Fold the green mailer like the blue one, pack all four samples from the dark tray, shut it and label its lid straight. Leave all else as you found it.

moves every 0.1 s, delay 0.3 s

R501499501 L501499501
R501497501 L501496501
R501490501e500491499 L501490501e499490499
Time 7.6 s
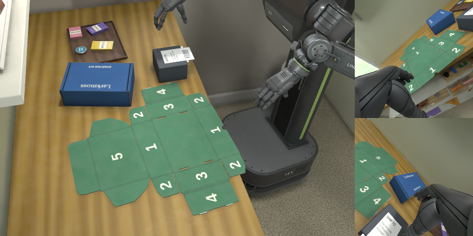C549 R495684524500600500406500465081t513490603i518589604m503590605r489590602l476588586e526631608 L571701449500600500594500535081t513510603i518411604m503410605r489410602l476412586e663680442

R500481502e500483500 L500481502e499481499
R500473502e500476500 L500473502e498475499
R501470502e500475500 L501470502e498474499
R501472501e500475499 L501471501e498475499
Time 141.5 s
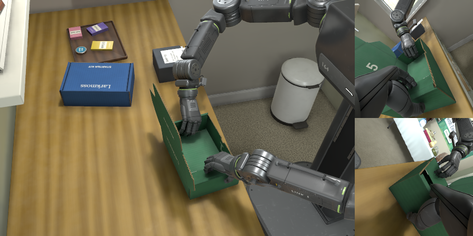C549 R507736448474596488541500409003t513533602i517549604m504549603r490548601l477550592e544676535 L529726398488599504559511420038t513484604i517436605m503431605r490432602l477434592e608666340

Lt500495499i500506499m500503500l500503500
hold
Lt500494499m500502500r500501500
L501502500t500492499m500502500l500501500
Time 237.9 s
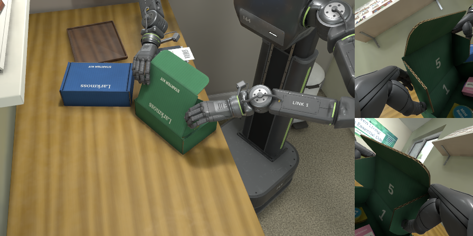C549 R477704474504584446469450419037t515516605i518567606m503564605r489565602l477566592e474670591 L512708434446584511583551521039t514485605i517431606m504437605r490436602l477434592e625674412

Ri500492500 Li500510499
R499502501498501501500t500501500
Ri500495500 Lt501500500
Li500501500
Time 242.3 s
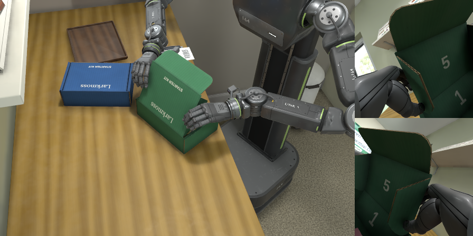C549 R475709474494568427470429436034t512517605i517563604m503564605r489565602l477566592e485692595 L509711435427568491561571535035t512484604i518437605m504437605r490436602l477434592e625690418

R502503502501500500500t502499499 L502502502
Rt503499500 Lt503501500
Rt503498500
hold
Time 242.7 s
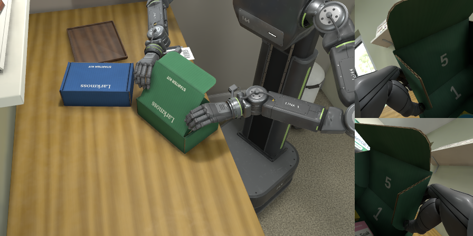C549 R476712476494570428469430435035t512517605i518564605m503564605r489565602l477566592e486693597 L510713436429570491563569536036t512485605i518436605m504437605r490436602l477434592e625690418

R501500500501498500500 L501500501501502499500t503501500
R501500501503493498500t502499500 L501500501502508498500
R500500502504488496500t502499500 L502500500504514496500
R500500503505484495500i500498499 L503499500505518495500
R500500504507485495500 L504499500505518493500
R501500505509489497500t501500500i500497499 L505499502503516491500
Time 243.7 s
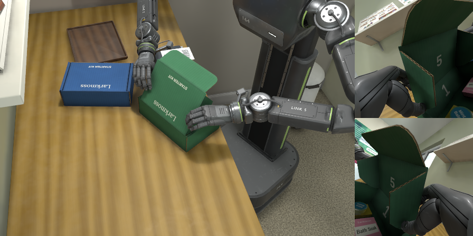C549 R477712476512575435479438424038t514514604i518566605m503564605r489565602l477566592e477676595 L512714437436576510576561524037t514486605i518435605m504437605r490436602l477434592e628681414

Rt501514497i500492499m500496499e496486493 Li500504500
R502501501t501509498i500492499 L502500501500500498500t499499500i500504499
Rt500502500i500494500m500498500r500497500l500497500 Lt499499500
Rt500498501i500496500
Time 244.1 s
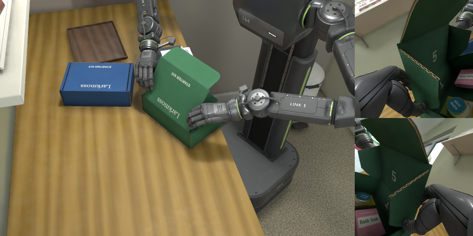C549 R478714479510585448479451416035t513517604i518566605m503563605r489561602l477563592e474665592 L514714439450585514587548514038t514486605i518435606m504437605r490436602l477434592e624669411

Rt500496501
Rt501496501i500498500 Li500501499
Rt501497501m500501500 Lt500499500
Rt501497501i500499500
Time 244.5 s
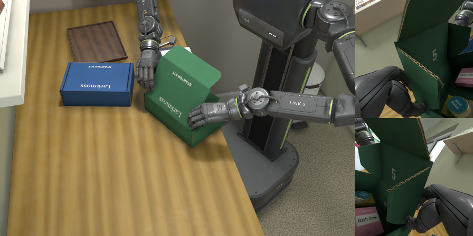C549 R478714480510586450478453414025t512524603i518563605m503560605r489558602l477559592e474663592 L514714439453587514588546513036t513486604i518438605m504437605r490436602l477434592e623668410

hold
Li500500501
Rt501499500 Lt500499501
R500499499t501499500 L499500500
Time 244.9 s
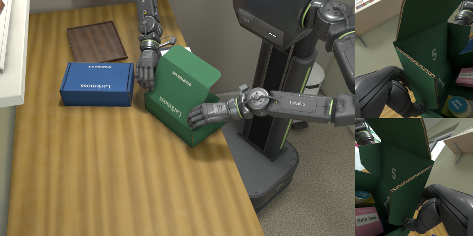C549 R478714480510586450478453414029t512520604i518563605m503560605r489557602l477559592e474663592 L514714439453587514588546513036t512485604i518437605m504437605r490436602l477434592e623668410

R498499492503500497500 L492499498503500497500
R495498485506500494500 L486498494506500493500t501499500
R491496481509500491500t501500500 L483496490509500491500i500500499
R488496481510500490500 L483496486509500490500t502498500i500499500
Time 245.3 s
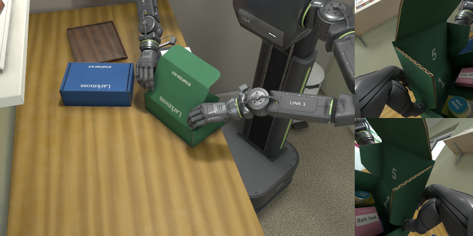C549 R478714480510586450478453414031t512519604i517564605m503561605r489557602l477559592e474663592 L514714439453587514588546513036t512485605i518437606m504437605r490436602l477434592e623668410

R486495482510500490500t501497500i500502500m500503500r500507500l500507500 L485496485509500490500i500499500
R485495483509501492500 L486496483508500491500t503497499
R484496483506501495500t502498500m500503500 L487496482506500494500
R486497483 L487497481t503496499
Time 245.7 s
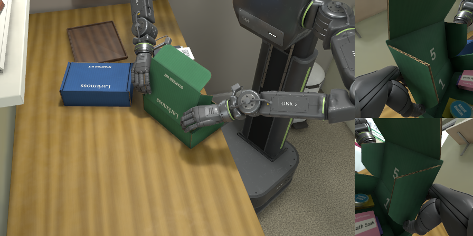C549 R476714474519589458474464410033t512516604i518562605m503561605r489557602l477559592e470652581 L509714436462590523592535517037t511487605i518437605m504437605r490436602l477434592e615659409

R487498484t502502500r500501500l500501500 L487498483t503497500
R488499484500500500500 L487499484
R488499483t503504500 L488499484
R487499485500501501500 L490499482499498500500t502497500
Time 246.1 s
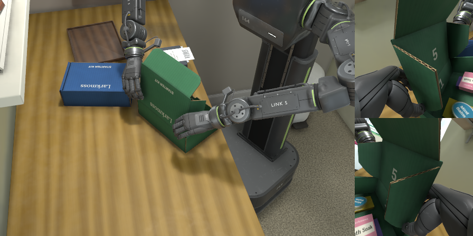C549 R470713468527590466471473408040t511512604i518564605m503564605r489564602l477565592e471639566 L504713430470590530595526518037t512486604i518436606m504437605r490436602l477434592e604645410

R483498495502505503500t503505500 L499498479496495498500
R480497506503509506500t503505500 L509496478494492497500
R483495512504511508500 L515493481493490496500t499501500
R487491514503511507500t500501500 L516489486493490497500t498502500
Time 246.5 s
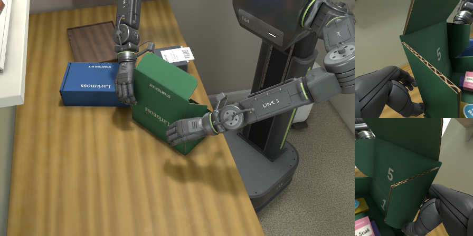C549 R465713462527590466471474408039t512512605i518564605m503564605r489564602l477566592e472637558 L499713424470590530595526519035t513485604i518436606m504437605r490436602l477434592e596638413

R492485514501509502500t498499500 L514483492498491499500
R495480514499507497500t498498500 L512478496502493502500
R499478511498504496500 L510477500504495502500e516495500
R501479509498503496500 L508479501504497502500e514496500
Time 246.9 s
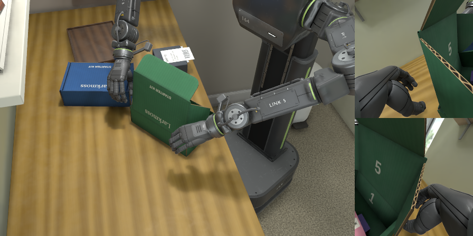C549 R458712464517593467464475410035t515517605i518564605m503564605r489564602l477566592e472636561 L502711416471593521594524526034t514483604i518436606m504437605r490436602l477434592e602639412

R503480506498502497500 L507481502503498502500e512497500
R503481505498502497500 L507482502503498501500e510495501
R503482505499502498500e504490506 L506483503503498501500e510497501
R502487505499502498500e503493505 L504487502
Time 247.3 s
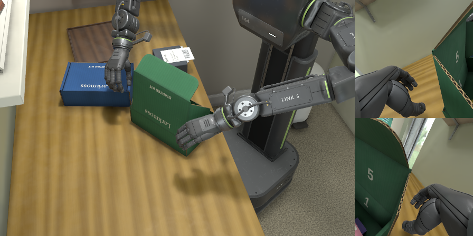C549 R457704469517592464455475414036t513515605i518564605m503564605r489564602l477566592e473631567 L506703415467592520590524535035t513485604i518436606m504437605r490436602l477434592e610638411

R502493503e501497502 L503493502
Re501499498
hold
hold
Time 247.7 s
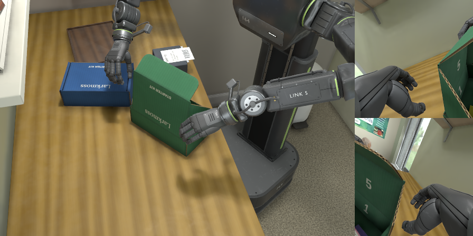C549 R457698470518591462453474416036t513515605i518564605m503564605r489564602l477566592e475627570 L507698415466591522589524538035t513485604i518436606m504437605r490436602l477434592e614637411

hold
hold
hold
L500499501
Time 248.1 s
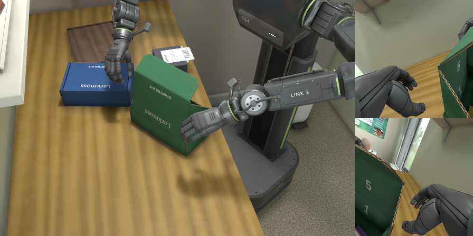C549 R458697470519591462452475416036t513515605i518564605m503564605r489564602l477566592e475627570 L508697415466591523589524538035t513485604i518436606m504437605r490436602l477434592e615637411

hold
hold
L501499501
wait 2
R502498500500497501500t500498500i500501500m500502500r500502500l500502500e492523512 L510498511500497500500t500502500i500499500m500498500r500499500l500499500
R503496501500494500500t500494500i500505500m500505500r500506500l500506500e488540521 L519497521500494500500t500506500i500494500m500494500r500494500l500495500
R506496504500491499500m500505500r500505500l500505500 L523495526500491500500
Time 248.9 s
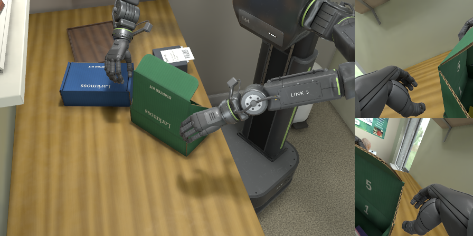C549 R458697470519591462452475416036t513515605i518564605m503564605r489564602l477566592e475627570 L508696415466591523589524538035t513485604i518436606m504437605r490436602l477434592e614637411

R508495506500489500500t500496500 L519495527500490501500
R509496503500490500500 L510496524500490501500
R511498497 L498498520500493500500
R514500492t500501500i500499500m500499500r500499500l500499500 L489499517500496500500t500499500i500501500m500501500r500501500l500501500
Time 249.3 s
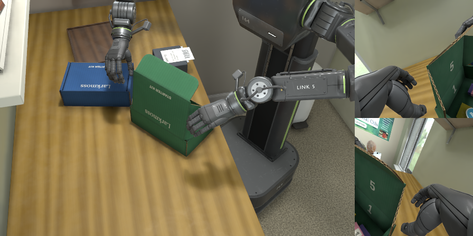C549 R459696471522591464458475413046t513510605i518568605m503568605r489569602l477571592e472636576 L514695421464591520586524545045t512489604i518431606m504431605r490431602l477429592e621641410

R517500488499501500500e501489487 L484500515500497500500
R519500488499503500500e501488485 L484500515500497501500
R520499489498504501500e501490486 L485499515500496502500i500501500
R517499491t501501500e500495489 L489499513
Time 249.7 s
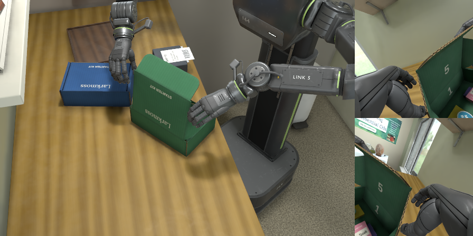C549 R463696469524591465465475410046t512510605i518569605m503569605r489569602l477570592e471641577 L513695428462591517582524552047t512490604i518431606m504431605r490431602l477429592e620644410

R511500495499502500500e500498493 L493500508499498501500t502498500
Lt503498500
hold
Rt502501500 L501499501t503498500
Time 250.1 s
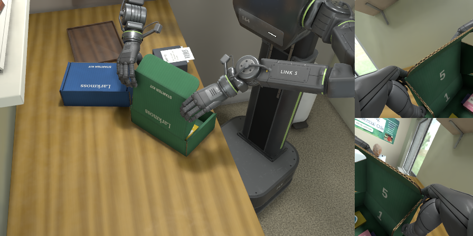C549 R468696465522590463462473412046t511510604i518568605m503568605r489568602l477570592e471637572 L508695433460591515579525555046t511490604i518432606m504432605r490431602l477430592e612644410

Rt503501500 Lt503498501
R504501504499501501500t502503500i500499500r500499500l500499500 L502501503499500501500t502497500i500501500m500501500r500502500l500501500
R508505511496504503500t502509500i500495500m500498500 L504504507496501504500t502490499i500505499m500503499
R512508517493507505500t502516498i500491499m500495499 L506507510493501506500t502483497i500509499m500505499
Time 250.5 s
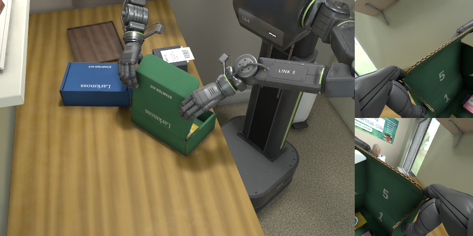C549 R469696465522590463461473412045t511511604i518568605m503568605r489568602l477570592e471637572 L507695433460591514579526556045t511490604i518432606m504432605r490431602l477430592e611644410

R512509519490509507500t501499500i500499500m500499500r500499500 L507509511492501508500t501500500i500501500m500501500
R512510518490510508500t501495500 L507511510492502508500i500498501
R513513517490510508500t501491501 L508514507492503509500t501508501i500496500
R514515515490510508500t502494500 L508515505491503509500t502506501i500498500
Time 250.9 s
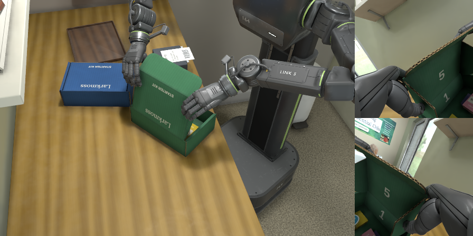C549 R472698468516589457457467416034t512519604i518566605m503565605r489568602l477569592e470645578 L509697435456589510578533553033t512482604i518437605m504435605r490433602l477431592e612647409

R514516513489510509500t502496500e506534511 L507516504491503510500
R514518512489510509500t502498500 L506517503491502510500t503501500e504522501
R514519510490509509500t502500500i500499500r500499500l500499500 L506519502491502510500
R512521508490508509500t502509500i500495500m500497500r500495500l500495500 L506520502491501511500t502498500
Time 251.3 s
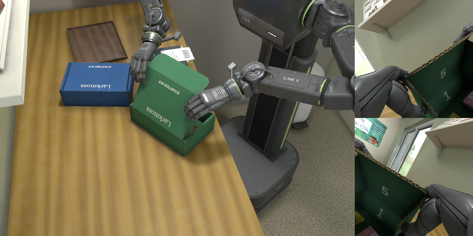C549 R476702473500584446452453426045t511510604i518568605m503567605r489567602l477569592e472661587 L511701437446584502575547546044t511490605i518433605m504434605r490433602l477431592e614655409

R510523506490506510500t502518498i500491499m500495499 L506522503491500511500t502497500
R508521504491504509500t503525495i500487498m500493499 L505519503492499510500t502497500
Rt502518497i499489499 L503512502t502497500
R503508500t502507498m500493499r500497500l500497500 L501504501498499503500
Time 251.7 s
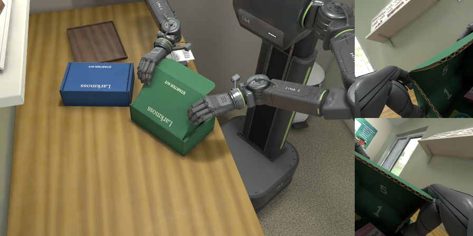C549 R479708476486577437451440437046t512510604i518569605m503568605r489566602l477568592e474672589 L513707438437577495570560540045t513491604i518433605m504434605r490433602l477431592e616663409

Rt501496501i499494500m500495500 Lt501497500
Rt500493502i500496500m500497500
Rt501493502i500497500 Lt501497500
Rt501494501i500498500m500498500 Lt502496500
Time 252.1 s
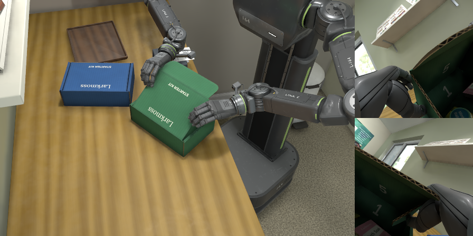C549 R480712477477569431454430445026t512527602i517565605m503566605r489561602l477563592e476679589 L514712438430571489564568536043t513489604i518433605m504434605r490433602l477431592e617670410

Ri500499500
Rt502497500m500499500
hold
Rt503498501
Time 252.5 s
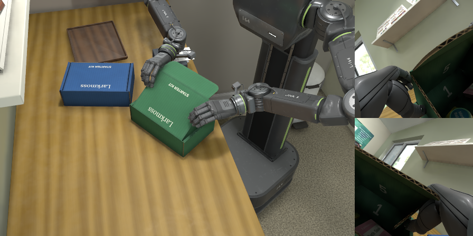C549 R480712477477569431454430445034t511519604i518566605m503566605r489560602l477562592e476679589 L514712438430571489564568536043t512489604i518433605m504434605r490433602l477431592e617670410

hold
Ri500498500 Lt502496500
R500502500501496499500t502504500i500497500m500497500 L500499500501502499500t501498500i500501500r500503500l500503500
R497501500501489499500t502508499i500495500 L500499499501505498500t501489499i500506500m500503500
R495500500502483500500t501507499m500495500 L501498499501507497500t502476495i500512498m500506499
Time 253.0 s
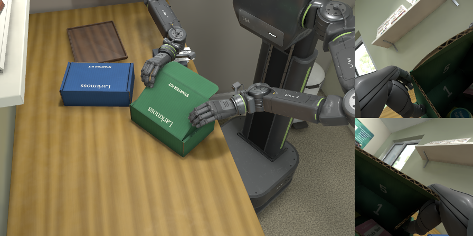C549 R480712477477569432454431445038t512516605i518566606m503567605r489560602l477562592e476679589 L514712438430571489564568536042t512488604i518433605m504434605r490433602l477431592e617670410

R494500501502480500500t501504499i500495499m500496499 L501497499501509496500t504465488i499519495m500510497
R494500502502480500500t501500500i500497500m500498500 L501496499501509496500t501505500i500498500m499500500
R495500502502480499500t501498500 L501496500501510496500t502517503i500492502m500497501e506486499
R496500502503481499500t501498500i500499500 L501495501501509495500t502525505i501488502
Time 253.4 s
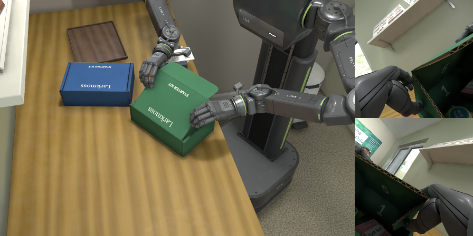C549 R480712477485570430460431440034t512519604i518566606m503566605r489560602l477562592e476677591 L514712438431572493567567533031t512481604i518439605m504436605r490436602l477434592e618669410

R496499502504482499500t501498500 L501494500501509494500i500495501
R498499502506486499500i500499499 L501494500502508491500t500502500i500499500
R500498501509492499500t501499500 L502492501503507487500t499497500i500501500
R501497501512497500500t501499500i500498500 L502490503503506484500
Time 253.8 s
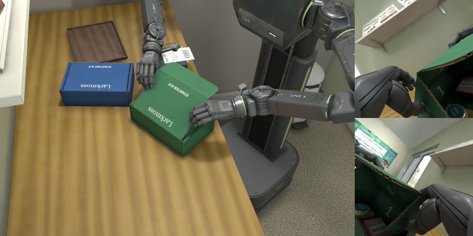C549 R478712477505572431478433429035t512517604i518566606m503564605r489559602l477562592e478676595 L514711438436577503575561525038t513487605i518436605m504437605r490436602l477434592e621664410

R500496502514499500500t501502500i500497500 L503488505503506482500
R498497504513500501500t501505500i500496500 L503489504502504484500t500499500
R498498504t501507499i500494499m500498499 L503492503501502490500
R499499503504501500500m500497499l500499500
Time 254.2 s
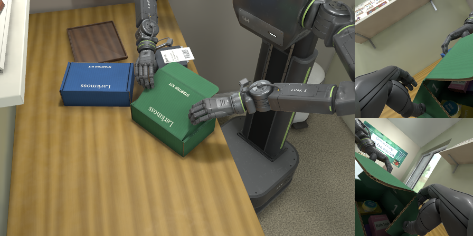C549 R478711478513579440485442420038t512515604i518567605m503564605r489559602l477562592e475669593 L515708439450586511586547519037t512486605i518436605m504436605r490436602l477434592e620655409

Rt501503500r500499500l500498500
Rt501500500i500496500r500498500
Rt501498500
Ri500497500m500500501 L501493501500498498500t500505500i500495500m500495500r500495500l499495500e498496501
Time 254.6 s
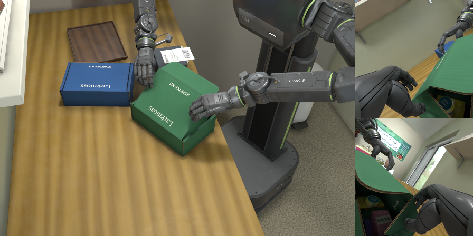C549 R477711479513584448485450415031t512521604i518565605m503563605r489559602l477561592e473656589 L516706440461591513591537517037t512486605i518436605m504436605r490436602l477434592e616643410

Rt500497500i500498500 L503480503501494494500t500510500i500490500m500489500r500489500l500490500e499483503
L505470506501491491500t500516500i500485500m500484500r500485500l500487498e497473506
Rt500498501 L506469509501489489500t500514500i500486500m500486500r500486500l500489497e494470507
L505475512500489489500t500501500i500500499m499500500r499500500l500500501e488474507
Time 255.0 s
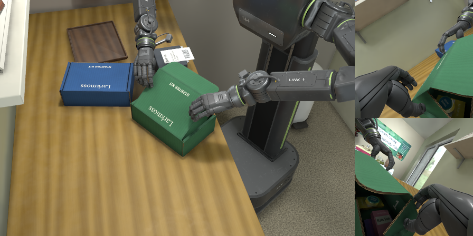C549 R477711479513585448485450415032t513519604i518565605m503563605r489558602l477560592e472655589 L516705439462592513592535519041t512487605i518434605m504434605r490434602l477431592e616642410

Rt500497501m500501500r500507500l500506500 L502485516499490491500t500501500i500499500m500499500r500499500l500499500e480478507
Rt500498500i499498500 L497492524498492493500t500505500i500495500m500495500r500495500l500495498e470482507
Rm500501499 L492496535496493494500t500509499i500490500m500490500r500491500l499492496e456482510
Ri499497500 L487497542496494494500t500504500i500497500m500496500r500496500l500497498e446481514
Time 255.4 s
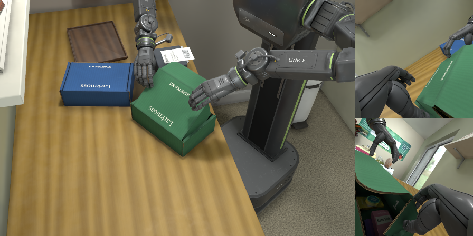C549 R477711479513584448485450415035t512517604i518565605m503563606r489558602l477560592e472655589 L518695443473596509592523531064t512499605i518423605m503422605r489422602l477422590e615633412

L485499544497495492500t500505499i500496499m500495500r500494500l500496498e442481520
Ri500496500 L482501539499496490500t500505499i500496499m500495500r500495500l499495497e444482524
L478506533501497486500l499494497
R501500500m500500501 L474510527502497483500
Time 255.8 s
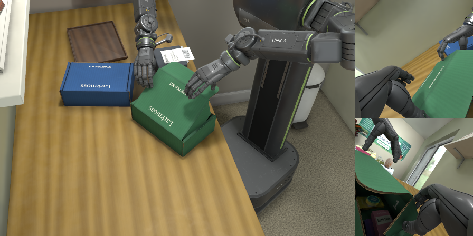C549 R477711479513585448485450415037t512515604i517565605m503564605r489564602l477566592e472655589 L515694455480598503591517539077t512506605i518416606m503415605r489416602l477418589e601626416

Ri500495499 L470514523503497481500
L473516518502498485500t501499500m500501500
L484518512499499496500
R501496500503501500500i500495500 L495516505497500503500l500501500e487506507
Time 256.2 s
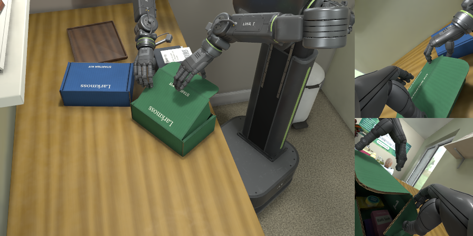C549 R477711479513584448485450415037t512515604i517565606m503564605r489564602l477566592e472655589 L507696467499600502590500543081t512510603i518411604m503410605r489410602l476413586e581620426

R498489501509505499500 L502509501498500505500
R493484501514509498500t500495500i500501500m500504499r500505500l500504500
R487487499517511496500t500490500i500510500m500510499r500510500l501508500e505437467
R484492496517511494500t500485500i500518500m500515500r500515500l501512499e506452469
